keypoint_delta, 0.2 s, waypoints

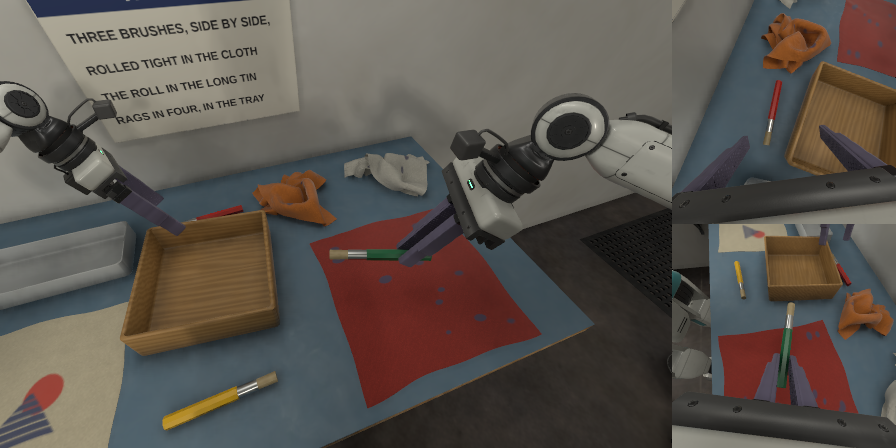R 116 391 291, -49 87 1, 1 0 100, 17. L -348 436 426, 37 92 14, 65 -15 -74, 128. Base. Head 0 48. Camera 521, 0 74 67, 100 0 0

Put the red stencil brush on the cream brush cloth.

R501500500498500504498500495 L534488524471519487500492513 B500500500
